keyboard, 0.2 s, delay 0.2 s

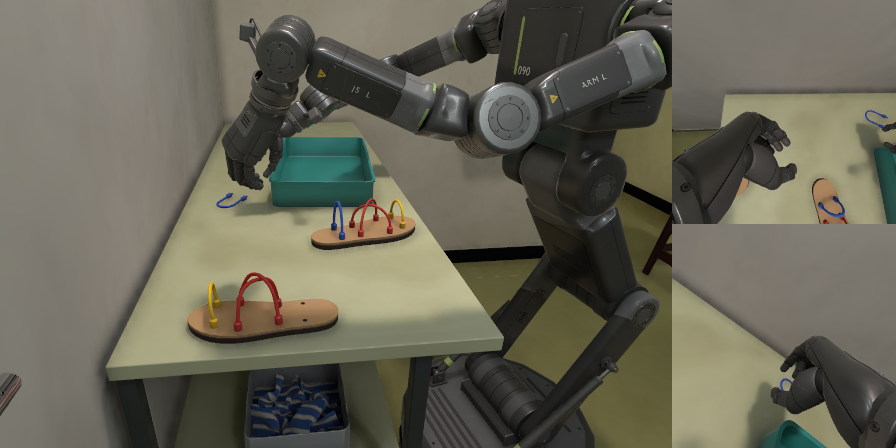R -187 337 1021, -27 96 -11, -94 -29 -18, 15, tips 15 25 124, 15 68 125, 6 43 75, -10 40 66, -21 39 60. L -125 228 725, 18 76 62, 83 -46 32, 28, tips 15 -26 124, 21 -68 125, 4 -68 125, -13 -68 122, -28 -71 109. Base. Camera 454, 0 42 91, 100 -1 0

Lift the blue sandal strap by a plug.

R> a22 f8 w28 k3 e7 l3
